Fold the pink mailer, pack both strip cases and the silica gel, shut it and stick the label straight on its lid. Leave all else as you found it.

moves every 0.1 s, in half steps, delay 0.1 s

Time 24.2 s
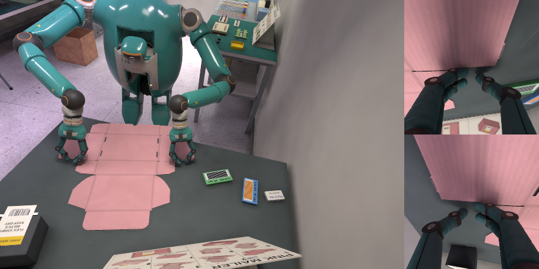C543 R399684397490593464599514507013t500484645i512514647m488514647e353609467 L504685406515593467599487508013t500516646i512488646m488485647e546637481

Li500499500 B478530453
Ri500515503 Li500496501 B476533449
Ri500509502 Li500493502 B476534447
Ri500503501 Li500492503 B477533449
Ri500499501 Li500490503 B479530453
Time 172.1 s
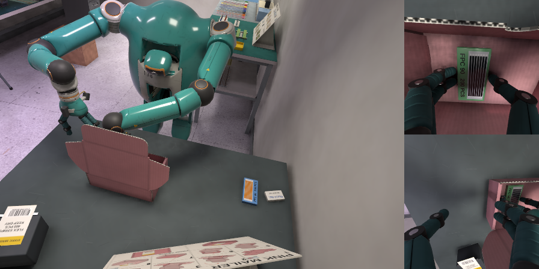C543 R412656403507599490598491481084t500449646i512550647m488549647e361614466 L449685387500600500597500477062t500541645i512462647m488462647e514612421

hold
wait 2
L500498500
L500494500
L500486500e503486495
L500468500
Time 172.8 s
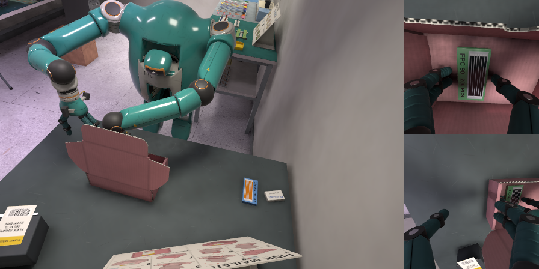C543 R412656403507599490598491481084t500449646i512550647m488549647e361614466 L449684387500600500597500477072t500545645i512456647m488456647e514612421

L502444500
L515416503
L533402504
L564426495
L591460488e591476488
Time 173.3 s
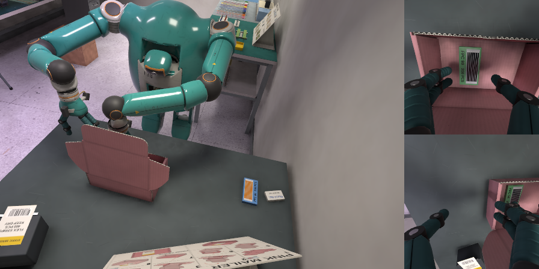C543 R412656403507599489598491481084t500449646i512550647m488549647e361614466 L452667387500600499597500477072t500545645i512456647m488456647e520603418

L611484482e601484494
L614488480
L614492480
L616492479502498500500
L616490479
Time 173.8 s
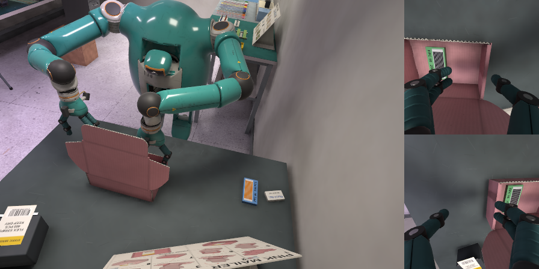C543 R412656403507599489598491481084t500449646i512550647m488549647e361614466 L480661383500600500597500477072t500545645i512456647m488456647e547599417

L614492480
L615500483e583486528
L616506489500498498500
L617512493
L615514496
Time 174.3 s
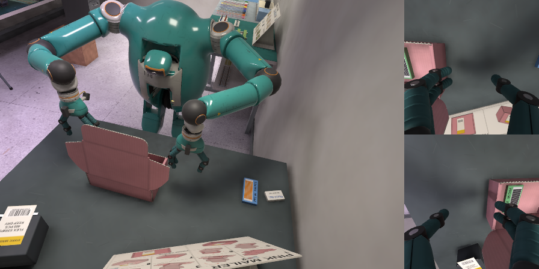C543 R412656403507599490598491481084t500449646i512550647m488549647e361614466 L511660378500600500598500479072t500545645i512456647m488456647e570596424

L617516495500498500500
L615514496
L615514496
L615516496500498500500e547486542
L617516495e540486539
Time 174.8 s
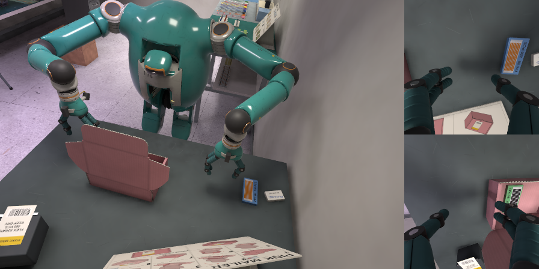C543 R412656403507599489598491481084t500449646i512550647m488549647e361614466 L542664377500600500598500480072t500545645i512456647m488456647e588595436

L613516494e533490534
L595526496
L569532497500498498500
L536522499
L512508500
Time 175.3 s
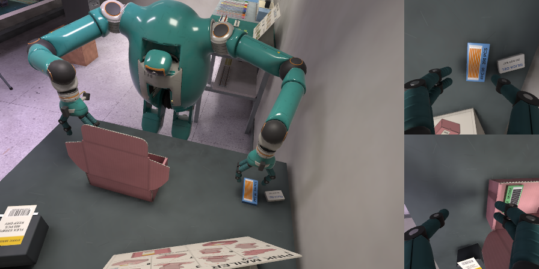C543 R412656403507599490598491481084t500449646i512550647m488549647e361614466 L569670376500600500598500481072t500545645i512456647m488456647e595594444

hold
hold
hold
hold
L502526500500502500500t500495500i500505500m500505500
L504552499500504500500
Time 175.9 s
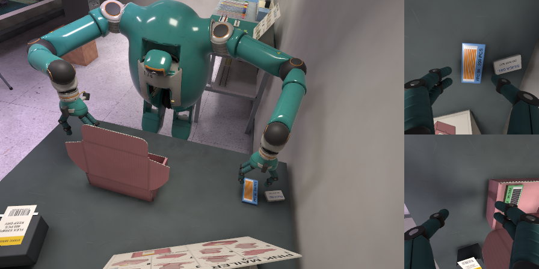C543 R412656403507599490598491481084t500449646i512550647m488549647e361614466 L571671376500600500598500482072t500545645i512456647m488456647e596594444

L504560501t500495500i500505500m500505500
L502550500t500495500i500505500m500505500
L502538500t500495500i500505500m500505500
L500526500t500495500i500505500m500505500
L500514500t500495500i500505500m500505500
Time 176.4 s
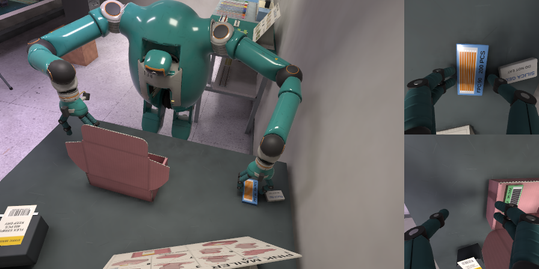C543 R412656403507599490598491481084t500449646i512550647m488549647e361614466 L571683376500600500598500480059t500538645i512462647m488462647e594601443

Lt500495500i500501500m500501500
Lt500494499i500505499m500505499
Lt500482495i500515497m500515497
R500500500 Lt500470490i500525494m500525494
Lt500468488i500527493m500527493
Lt500467488i500528492m500528492
hold
L500496500
L500472500
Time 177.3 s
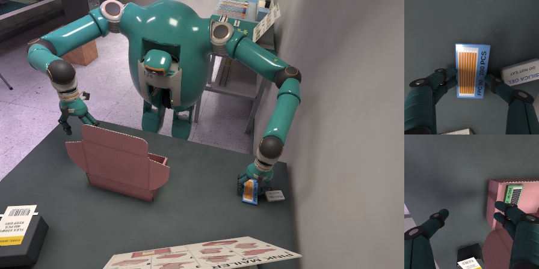C543 R412656403507599490598491481084t500449646i512550647m488549647e361614466 L571685376500600500598499480049t500532645i512466646m488466646e594602443

L496446501
L478442502t500473489i500524493m500524493
L450448504t500488496i500514497m500514497
L424462505t500516511i500489507m500490507e486484482
L440480504t500514511i500492507m500492507
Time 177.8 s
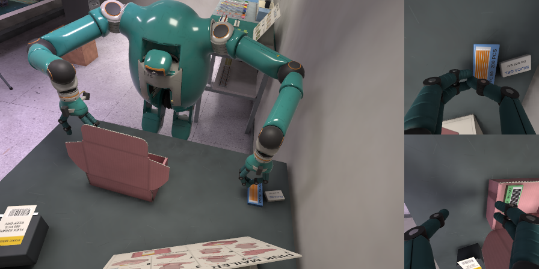C543 R412656403507599489598491481084t500449646i512550647m488549647e361614466 L566674376500600500598500480000t500500634i512494639m488494640e595597443

L474496501t500510509i500495505m500495505
Lt500501503m500501502
Lt500495501i500504501m500504501
Lt500494500i500505500m500505500
R500500500 Lt500499500i500499500m500500499
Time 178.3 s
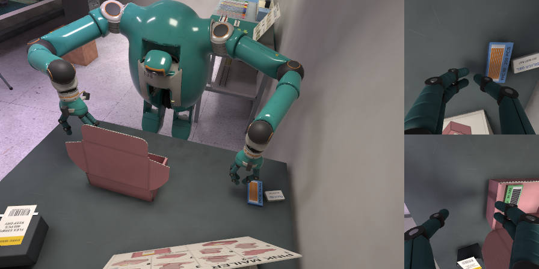C543 R412656403507599489598491481084t500449646i512550647m488549647e361614466 L559672377500600500598500480007t500511646i512488647m488488647e593596441

L507500503t500513500i500490500m500489500
L517502505t500522500i500481500m500480500
R500500500 L524502508500498500500t500527500i500475500m500475500
L524502508t500525500i500475500m500475500
L524502508500498500500
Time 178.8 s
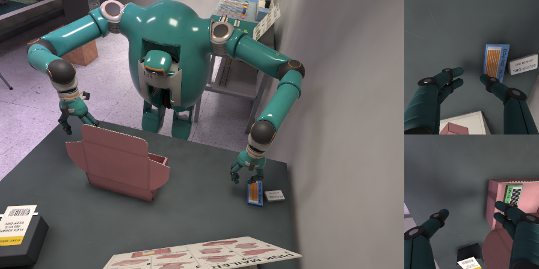C543 R412656403507599489598491481084t500449646i512550647m488549647e361614466 L561672378500600500598500480038t500528646i512473647m488473647e594595442

L524504508
L524504508500498500500
L524502508
L524502509500498500500
L524502509
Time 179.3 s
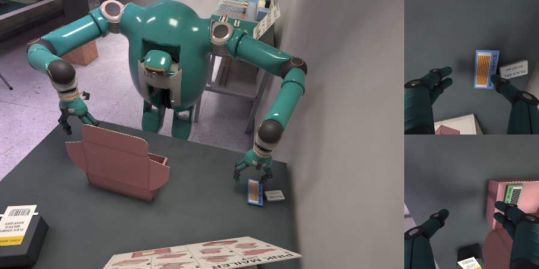C543 R412656403507599490598491481084t500449646i512550647m488549647e361614466 L568673380500600500598500482071t500544646i512456647m488456647e597594446

L524504508
L524502508500498500500
L524504508
L524502508500498500500
L520506506
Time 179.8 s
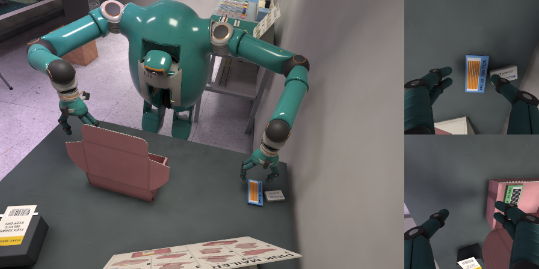C543 R412656403507599490598491481084t500449646i512550647m488549647e361614466 L574673382500600500599500483071t500544646i512456647m488456647e600593449

L515512505
L509512502
hold
hold
L498524500
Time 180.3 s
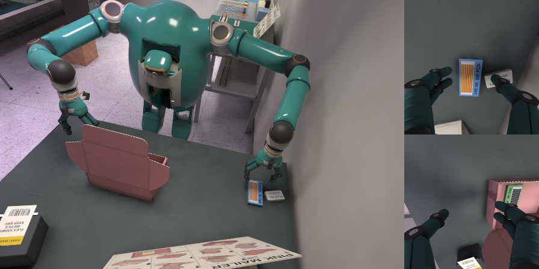C543 R412656403507599490598491481084t500449646i512550647m488549647e361614466 L578675383500600500599500484071t500544646i512456647m488456647e601593450

L500546498500502500500
L500550498
L500538498
L500526500
L500518500
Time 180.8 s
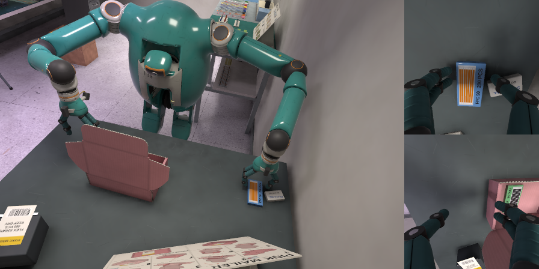C543 R412656403507599490598491481084t500449646i512550647m488549647e361614466 L577684383500600500599500483071t500544646i512456647m488456647e599598449

hold
L500502500
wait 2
Lt500495500i500505500m500505500
hold
Lm500505500
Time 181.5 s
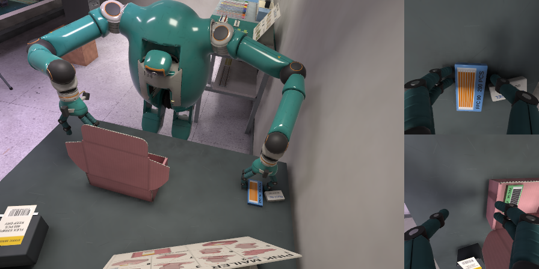C543 R412656403507599490598491481084t500449646i512550647m488549647e361614466 L577687383500600500599500483068t500542646i512457647m488458647e599599448

Lt500495500i500505500m500505500
Lt500495500i500505500m500505500
Lt500495500i500505500m500505500
Lt500495500i500505500m500505500
Lt500495500i500505500m500500499
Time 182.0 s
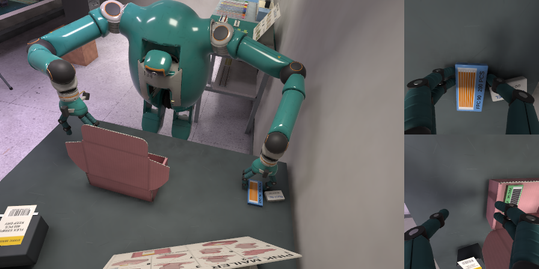C543 R412656403507599490598491481084t500449646i512550647m488549647e361614466 L577686383500600500599500483055t500535646i512463647m488464647e599599448

Lt500499500i500505500
Lt500499500i500501500m500501500
Lt500486496i500510498m500512498
Lt500473492i500520496m500521496
Lt500466486i500527493m500528493
Lt500467487i500527493
Lt500467487i500528493m500529493
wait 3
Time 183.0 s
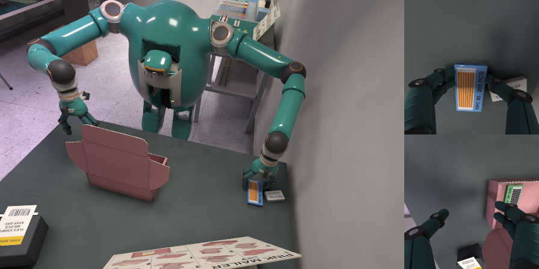C543 R412656403507599489598491481084t500449646i512550647m488549647e361614466 L577687383500600500599500483050t500531645i512465646m488465646e599599448

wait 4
L500474500
L498446500
L482438500
L458450502e497474494
L427462500
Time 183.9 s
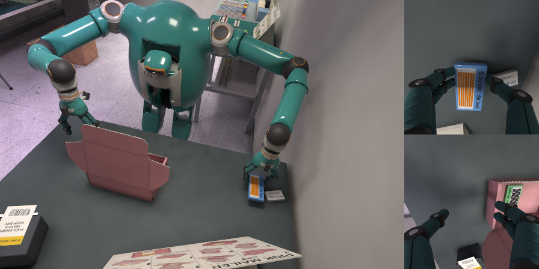C543 R412656403507599489598491481084t500449646i512550647m488549647e361614466 L576678383500600500599500483050t500531645i512465646m488465647e600595449

L402472501502502502500
L390478501500504502500
L390478501
L390478501500502500500
L390478501e452506454
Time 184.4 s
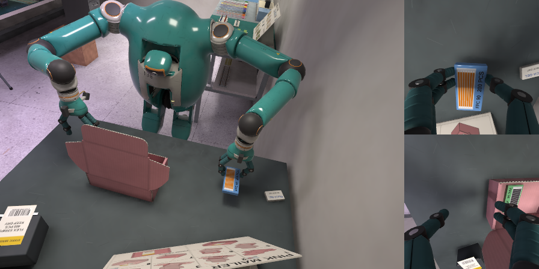C543 R412656403507599490598491481084t500449646i512550647m488549647e361614466 L548669383500600500598500481050t500531645i512465646m488465647e594595442

L390478501500502500500e448504453
L390478501e444506454
L391480503502502500500e438510453
L392476501500502502500e432506456
L392478501500504502500e428504457
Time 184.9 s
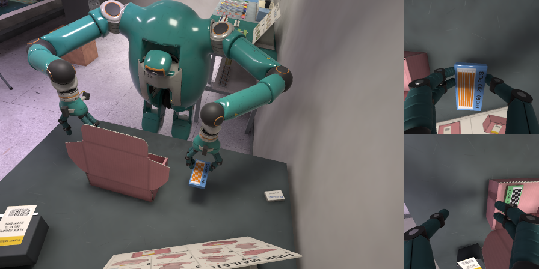C543 R412656403507599490598491481084t500449646i512550647m488549647e361614466 L519664383500600500598500480050t500531645i512465646m488465647e580597430

L391480505e423502460
L393492515500502500500
L392496523
L394506531500502500500
L396508531
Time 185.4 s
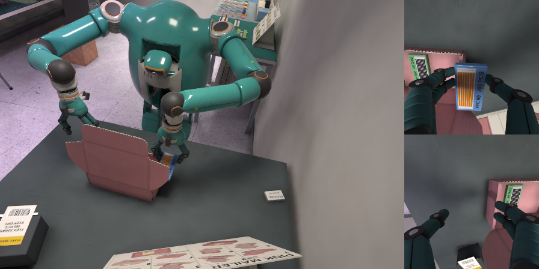C543 R412656403507599490598491481084t500449646i512550647m488549647e361614466 L490661387500600500597500478050t500531645i512465646m488465647e559598420

L411524522
L427544512
L450560504
L467568498
L483572497
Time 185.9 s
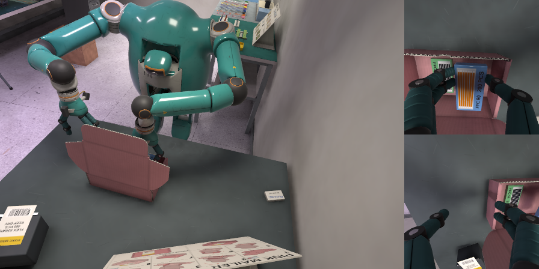C543 R412656403507599490598491481084t500449646i512550647m488549647e361614466 L470671391500600500597500477050t500531645i512465646m488465647e541605417

L491568498e485530505
L498550498
L500530500
L500516500
L500508500
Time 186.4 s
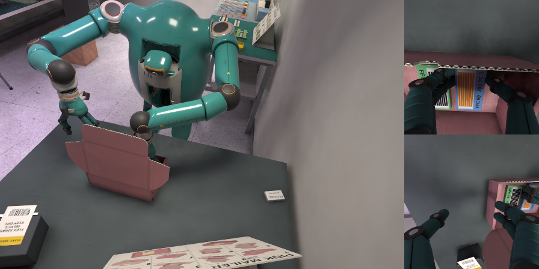C543 R412656403507599489598491481084t500449646i512550647m488549647e361614466 L468685391500600500597500477050t500531645i512465646m488465647e537612418

hold
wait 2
Lt500483495i500515497m500515497
L500502500t500501500i500501500m500501500
Lt500501500i500499500m500499500
Lt500502500i500497500m500497500
